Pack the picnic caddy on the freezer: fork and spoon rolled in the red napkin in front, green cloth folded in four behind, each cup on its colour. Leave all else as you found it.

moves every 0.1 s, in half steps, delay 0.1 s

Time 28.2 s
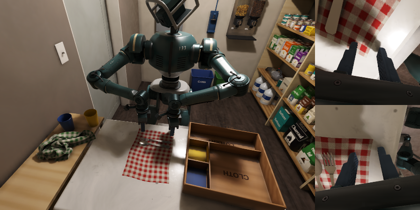C538 R482670411500600500490500600036e417611448 L524671404500600500491500600035e595593407

R500508500 L500508500
R500506500 L500508500
R500506500
hold
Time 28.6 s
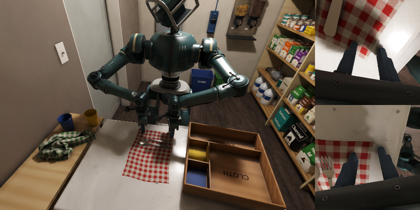C538 R482672411500600500490500600036e417611448 L524671404500600499491501600035e595593407

R500508500502500500464 L500506502502500500465
R500506500
hold
hold
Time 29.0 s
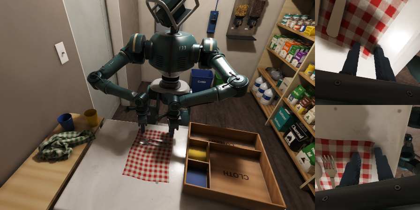C538 R482672410501600499490501600021e417611448 L524671404500600499491501600021e595593407

hold
R498506502
hold
hold
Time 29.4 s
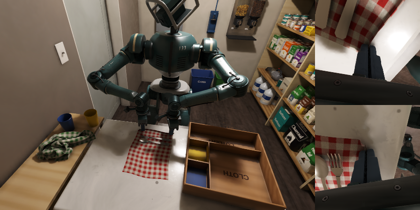C538 R482672411501600500490500600002e417611448 L524671404500600500491500600002e595593407

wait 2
R502496518 L504494518
R503486536500502502500 L507486535502498500500
R505482544500502502500 L508482541
R507486545 L509486545
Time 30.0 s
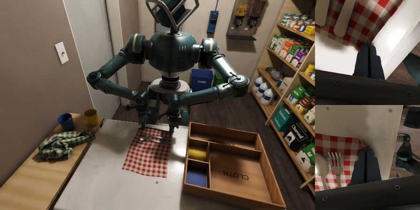C538 R483670414500600500491500600002e416611449 L524670408500600500490500600002e596592407

R508494547 L510492547
R507494544502500502500 L509494543504500499500
R500482512512500500500 L502482512514500497500
R495470476522500498500 L497470476522500496500
